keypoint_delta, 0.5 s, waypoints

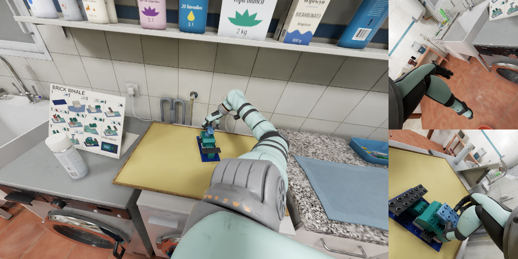R 119 467 604, 0 100 0, -100 0 -10, 16, tips 14 19 90, 14 59 91, 5 37 55. L -524 336 -17, 0 100 0, 91 0 -41, 81, tips 13 10 103, 18 -89 104, 3 -90 105. Base. Head -66 36. Camera 1431, 4 61 79, 100 -7 0

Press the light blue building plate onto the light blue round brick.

R493503499486499498517500500t500503499i501496499m500500500 L501500499500499501500499501
